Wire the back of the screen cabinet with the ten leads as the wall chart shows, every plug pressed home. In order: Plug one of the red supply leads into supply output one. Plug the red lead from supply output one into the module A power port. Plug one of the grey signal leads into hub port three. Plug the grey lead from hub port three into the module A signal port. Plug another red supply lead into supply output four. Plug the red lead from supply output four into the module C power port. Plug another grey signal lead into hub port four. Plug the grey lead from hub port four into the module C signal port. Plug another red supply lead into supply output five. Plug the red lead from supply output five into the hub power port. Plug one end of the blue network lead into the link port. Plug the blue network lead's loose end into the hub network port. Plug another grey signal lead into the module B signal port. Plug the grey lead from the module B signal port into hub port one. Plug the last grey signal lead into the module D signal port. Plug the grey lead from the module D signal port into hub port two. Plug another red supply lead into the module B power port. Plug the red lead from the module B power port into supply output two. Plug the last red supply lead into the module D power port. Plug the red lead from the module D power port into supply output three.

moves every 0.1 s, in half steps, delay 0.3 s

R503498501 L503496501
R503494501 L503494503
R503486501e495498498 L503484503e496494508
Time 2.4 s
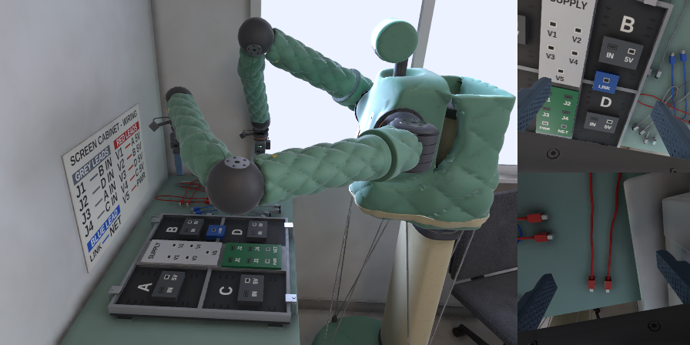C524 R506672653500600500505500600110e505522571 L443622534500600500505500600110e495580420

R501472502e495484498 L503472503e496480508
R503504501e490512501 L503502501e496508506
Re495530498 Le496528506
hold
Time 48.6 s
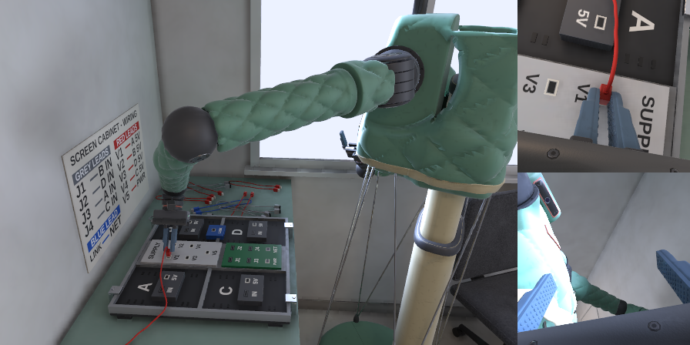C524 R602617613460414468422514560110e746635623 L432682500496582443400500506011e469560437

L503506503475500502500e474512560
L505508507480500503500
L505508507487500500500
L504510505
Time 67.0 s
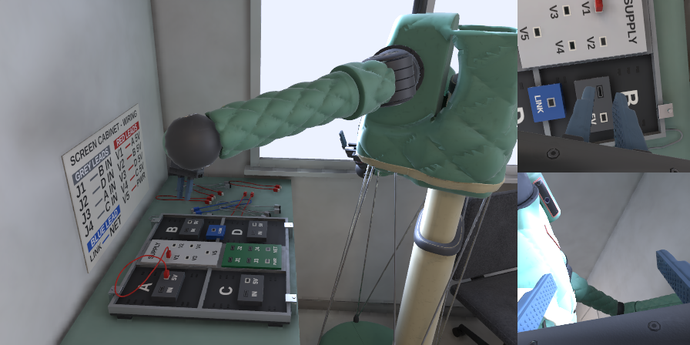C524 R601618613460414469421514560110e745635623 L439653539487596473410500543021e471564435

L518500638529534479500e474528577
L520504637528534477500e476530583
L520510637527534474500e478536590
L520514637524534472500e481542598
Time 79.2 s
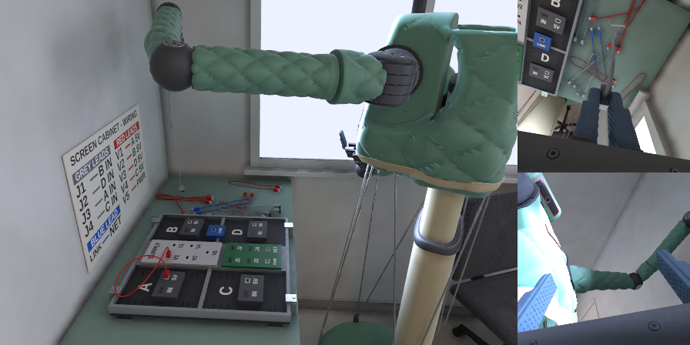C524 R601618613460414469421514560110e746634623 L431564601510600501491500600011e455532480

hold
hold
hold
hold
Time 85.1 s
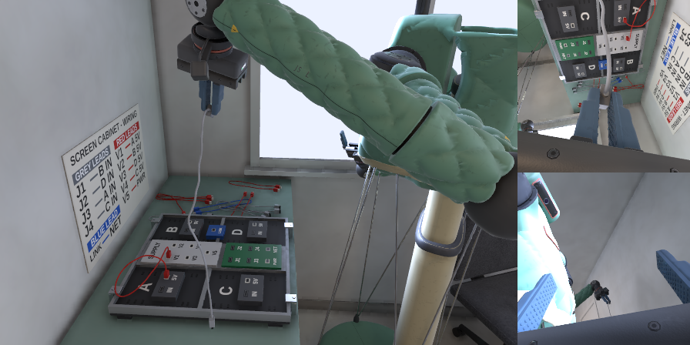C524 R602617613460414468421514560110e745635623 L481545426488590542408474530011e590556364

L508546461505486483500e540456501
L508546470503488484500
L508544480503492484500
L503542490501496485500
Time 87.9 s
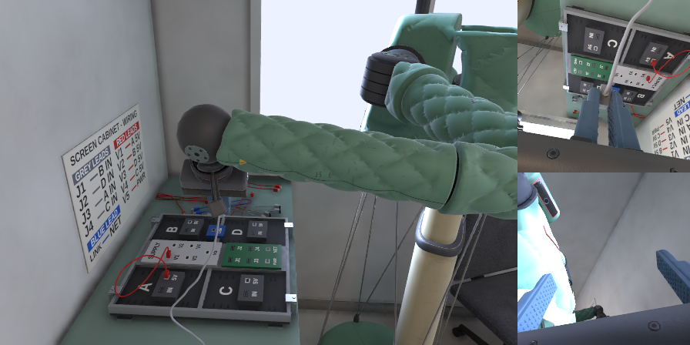C524 R602617613460414468421514560110e745635623 L486591411503588548400500507011e607553365

L509536537495576517500e459502497
L509534539496578514500e454498497
L509532537498578511500e453500497
L509534537499578509500e451502498
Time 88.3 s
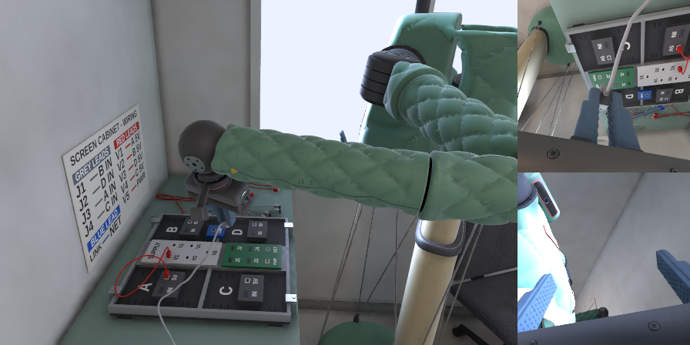C524 R602617613460414468421514560110e745635623 L488604420513591540414490550011e601555365

L508532535503576508500e451498500
L508534535505576507500e449494501
L508532535506578506500e448492501
L509534537506580504500e445490500
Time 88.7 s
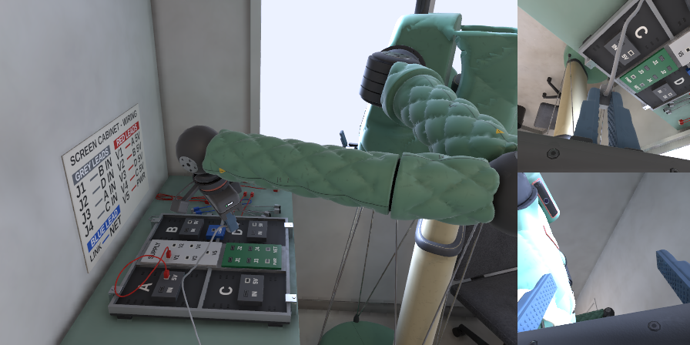C524 R602617613460414468421514560110e745635623 L490611427524593528455485588011e592555364

L508530535507578502500e442492503
L508530535508576499500e442488503
L508530535510578499500e441490506
L508530535511578496500e439488507
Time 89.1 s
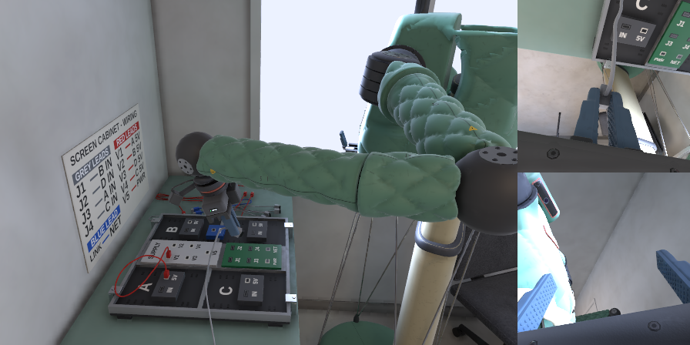C524 R602617613460414468421514560110e745635623 L491619434532593516509480598011e581554364

L506528536513578495500e436490510
L508528535513576494500e434492512
L509528537514578491500e432492513
L508526535513576489500e429488516
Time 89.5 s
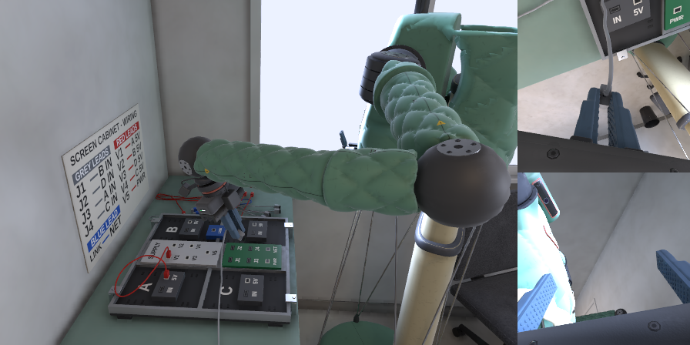C524 R601617613460414468421514560110e745635623 L492625440538592504553475581011e569552365

L506526536515576488500e428486519
L507524538514576487500e429494521
L509524537516576486500
L509524537516576484500
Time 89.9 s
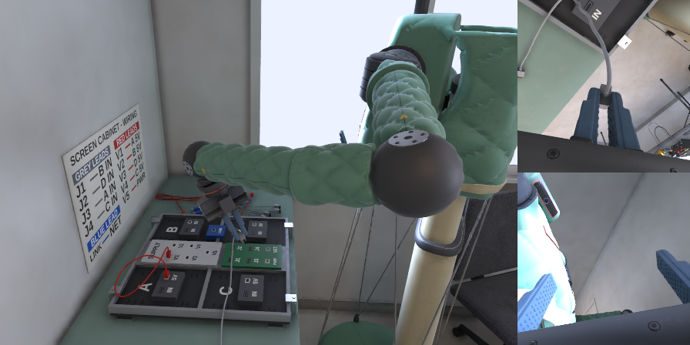C524 R601617613460414468421514560110e745635623 L494632448542590489587463533011e555550368

L508522535515574482500
L507522538514574480500
L505520539514574478500
L507520538514574478500
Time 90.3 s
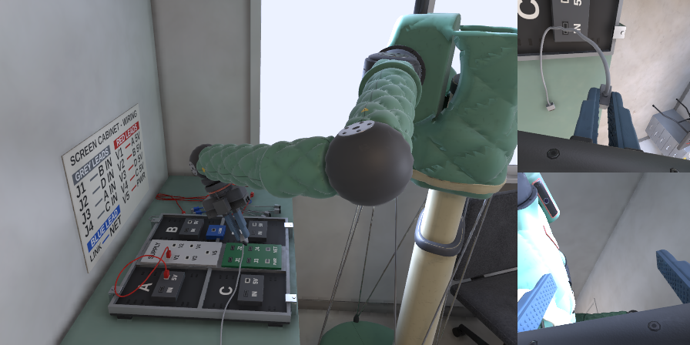C524 R601618613460414469421514560110e745635623 L495638456542588476586453480011e540548373

L507520538513574476500
L507520538513572476500
L505518539514572474500
L505518539512572473500e431506545
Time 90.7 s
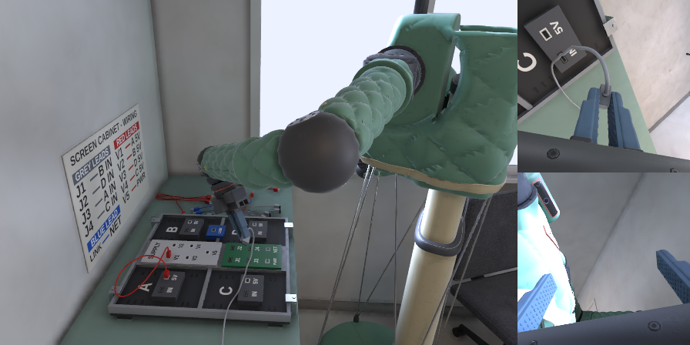C524 R601618613460414469421515560110e745635623 L495643463538584463555447436011e524547380

L506518540509574471500e425504553
L506518540508574470500
L506518540508570468500
L506518540506570468500
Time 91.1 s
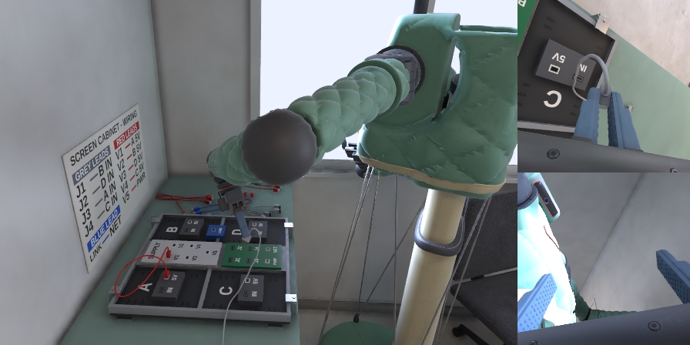C524 R601618613460414469421514560110e745635623 L496648471532582452506448415011e510549389

L506518540506570468500
L506518542505572466500e436508567
L504518543503570465500
L502518542501568466500
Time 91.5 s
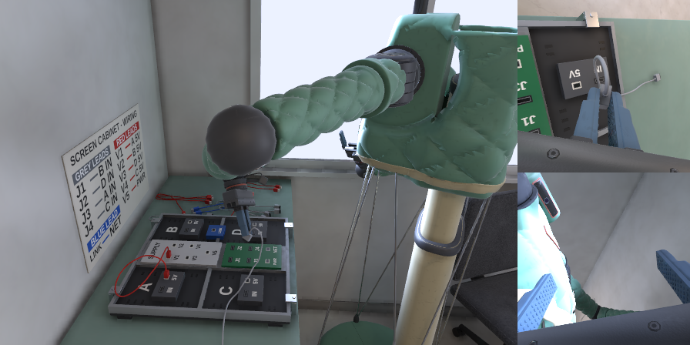C524 R601618613460414469421515560110e745635623 L496652479522578442452457424011e496550401

L504520543498570465500
L503518539496566465500e446510576
L504520537497564467500
L504528530498548475500
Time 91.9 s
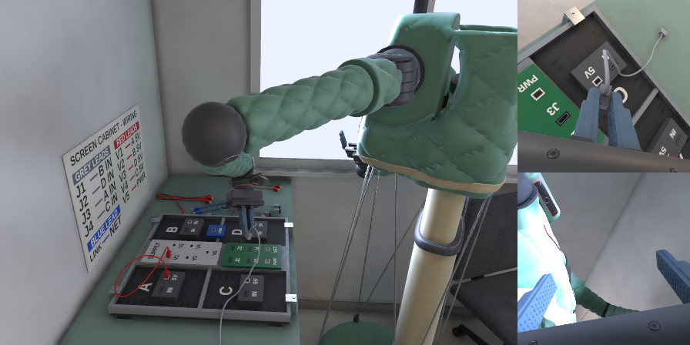C524 R601618613460414469422514560110e745635623 L497656488510576435412476458011e483553415

L505538520497528484500
L503552509497512492500
L501562504
L502562499
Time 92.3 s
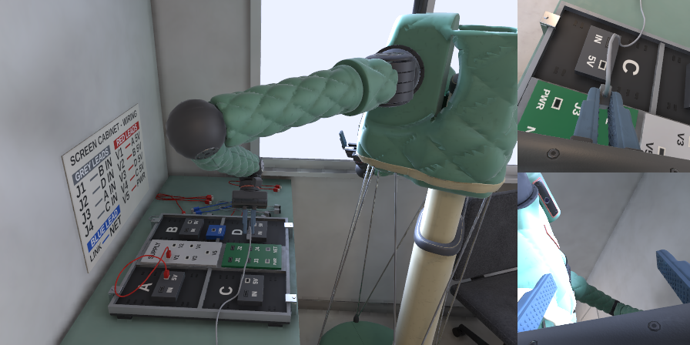C524 R601618613460414469421515560110e745635623 L497661494499573432400495497011e473555429

L502554499
L503532501
hold
hold
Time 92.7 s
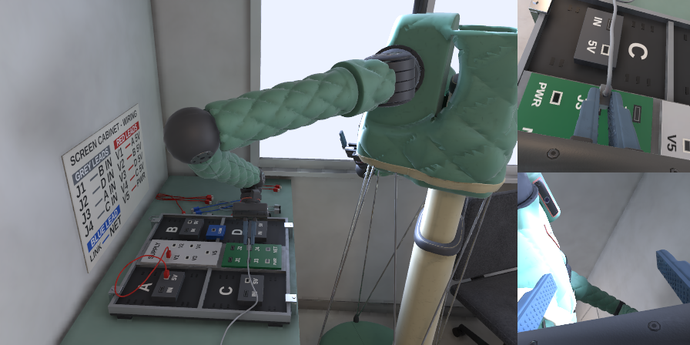C524 R601618613460414468421514560110e745635623 L497674496497572431400501505011e470561436

hold
hold
hold
L504498499
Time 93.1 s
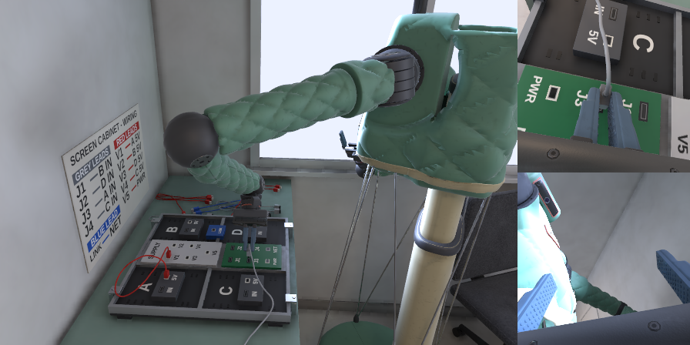C524 R601618613460414469421514560110e745635623 L497678496497573431400500505011e470564437

L506498498
L506496498
hold
hold
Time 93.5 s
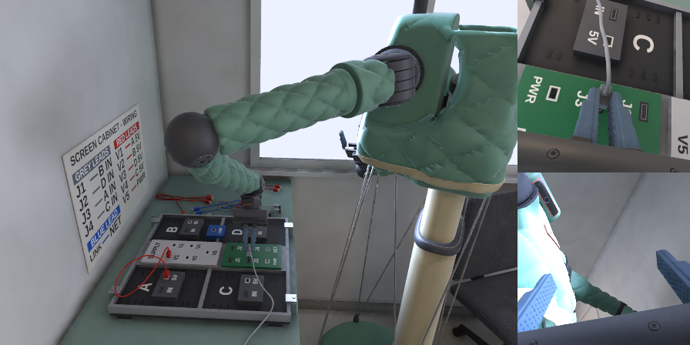C524 R601618613460414468421514560110e745635623 L497678496497573431400500505011e470564437

hold
L503510501517502500500
L501522502532502500500
L502522499525502500500
L502514499e505498490
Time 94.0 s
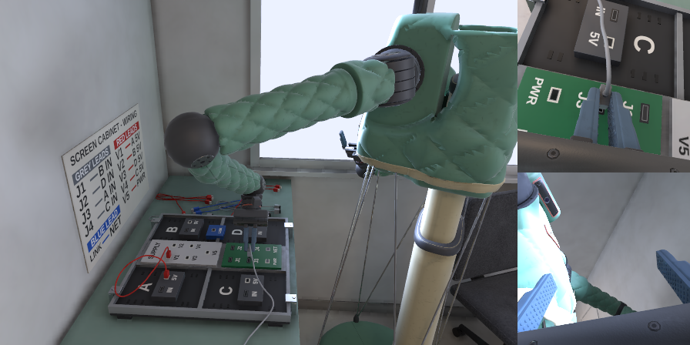C524 R601618613460414468421514560110e745635623 L497678496497573431400500505011e470564437

L501506496500500500500e498500505
L502504493496500499500e496500506
L502502495485500501500e483506529
L503504497475500502500
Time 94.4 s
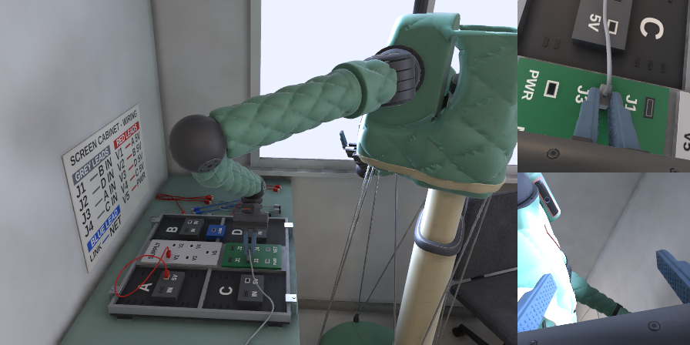C524 R602617613460414468422514560110e745635623 L497682496496582443400499507011e474563430

L504506501473500503500
L506508504479500501500
L506510504489500500500
L504510505
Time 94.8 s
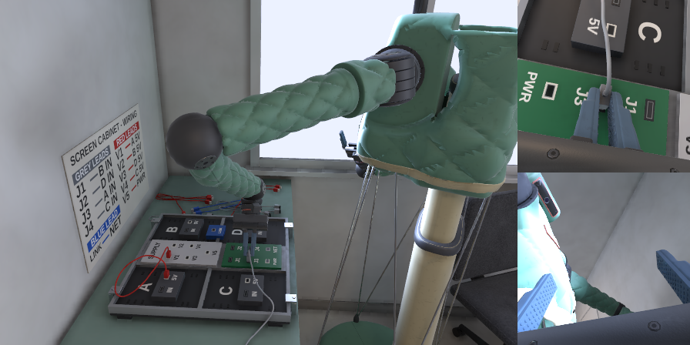C524 R601618614460414469422514560110e745635623 L497683496496577436400500507011e471564436

L503508501
L501506497506500500500
L503508497
L505510496
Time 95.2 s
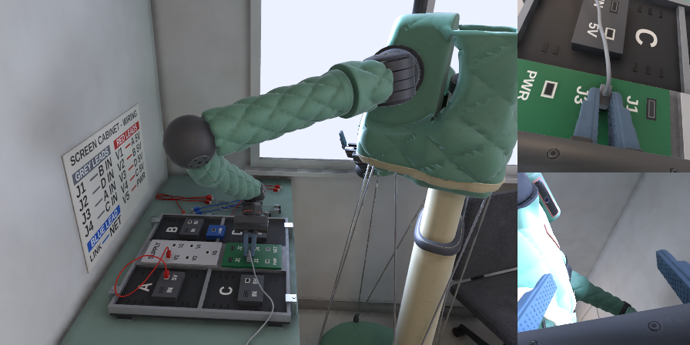C524 R601618613460414468421514560110e745635623 L497684496495569428400500507011e467567443

L504510499
L504508501
L504506499
L504502499
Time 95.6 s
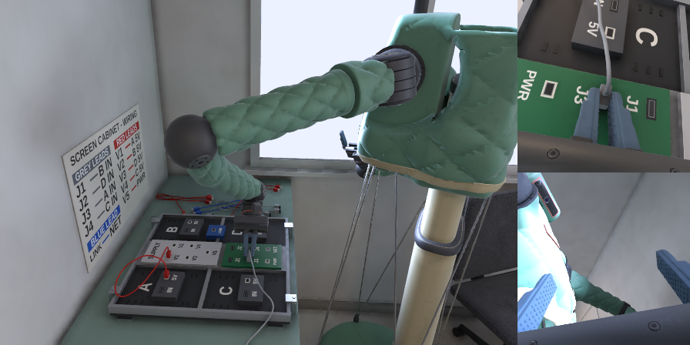C524 R602618613460414469421514560110e745635623 L497684496495570429400499507011e468567443

hold
hold
L504502499502498499510
hold
